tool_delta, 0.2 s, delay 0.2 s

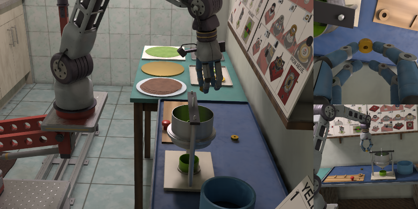R 172 436 1082, 13 99 4, -18 -2 98, 21, tips 19 -18 147, 18 19 147, -18 12 145, -18 -14 145. Camera 675, 1 42 91, 100 -2 0

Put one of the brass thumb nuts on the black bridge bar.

R528469465501492498485t500504498i500494498m500501500r500500500
